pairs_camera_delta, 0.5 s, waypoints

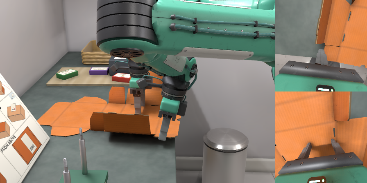R 9 57 1240, 3 93 36, 19 -36 91, 70. L 72 127 994, -19 93 31, 18 -28 94, 0. Base. Camera 518, -3 -93 -36

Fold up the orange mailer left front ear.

R: position x=+1 y=+7 z=+3 rotation rx=-0.5 ry=+0.1 rz=-0.2 grip=-1 | L: position x=+8 y=-49 z=+44 rotation rx=+6.4 ry=+1.2 rz=-0.5 | base forward=+0 left=+0 turn_left=+0.0
